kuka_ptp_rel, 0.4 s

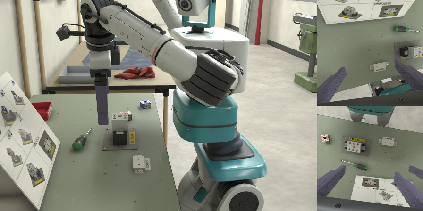R joints 149 -3 -113 65 -27 98 -120, 370 45 365, 0 0 -100, 1 100 0, 128. L joints 119 70 -88 109 123 -101 -132, 370 274 242, 0 -30 -96, 0 -96 30, 128. Torso joints 319. Base. Camera 332 1204 538, -11 -94 -31, -99 11 1

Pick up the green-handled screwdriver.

R: PTP_REL {A1 -0.37, A2 1.69, A3 -7.77, A4 9.56, A5 1.35, A6 -10.72, A7 18.79}
R: GRIP(110.0)
L: PTP_REL {A1 -0.04, A2 0.08, A3 -0.02, A4 0.10, A5 -0.04, A6 0.07, A7 -0.01}
